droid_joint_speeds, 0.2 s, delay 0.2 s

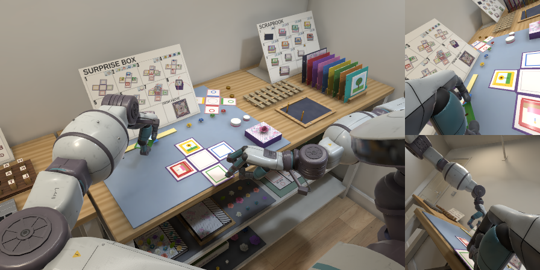R joints 118 63 -106 142 -22 -39 97, 605 -28 867, 54 47 -70, 52 48 71, 0, tips 30 55 100, 26 59 153, 8 54 93. L joints 131 43 -94 89 94 -52 0, 867 116 879, -2 -2 -100, -70 72 0, 27, tips 24 -25 134, 25 -91 135, 9 -55 84. Torso joints 276. Base. Camera 106 455 1548, 64 -47 -61, -60 -80 0

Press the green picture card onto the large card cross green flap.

[0.11, 0.00, 0.00, 0.05, 0.13, -0.02, -0.06, 1.00, 0.000, 0.000, 0.000, 0.000, 0.000, 0.000, 0.000, 0.000, 0.000, 0.31, -0.04, -0.27, 0.49, -0.84, -0.35, 1.90, 0.90, 0.000, 0.000, 0.000, 0.000, 0.000, 0.000, 0.000, 0.000, 0.000, -0.038, 0.000, 0.000, 0.00]
